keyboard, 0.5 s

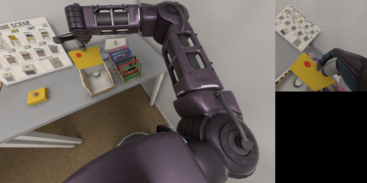R -263 272 410, -20 97 13, -51 -22 83, 0, tips 13 37 103, 19 45 105, 5 44 105, -8 34 48, -18 34 43. Base. Camera 500, 0 85 52, 100 0 0

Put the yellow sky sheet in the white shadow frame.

> d2 f16 w1 thumb -1 -1 1 ring 0 1 -1 little 0 1 -1
